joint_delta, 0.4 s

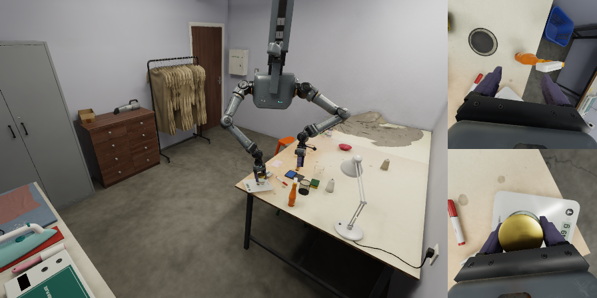R joints 46 22 -104 80 -24 -35 -95, 401 -31 75, 28 23 -93, 64 -77 0, 70. L joints 45 58 -78 117 -44 -52 10, 440 240 264, 48 -1 -87, 81 -36 46, 82. Torso joints 633. Base. Camera 1926 -64 1125, -87 -16 -46, -18 98 1

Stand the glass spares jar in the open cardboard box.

R503505503512494494504490 L500500500500500501500500 B500500500
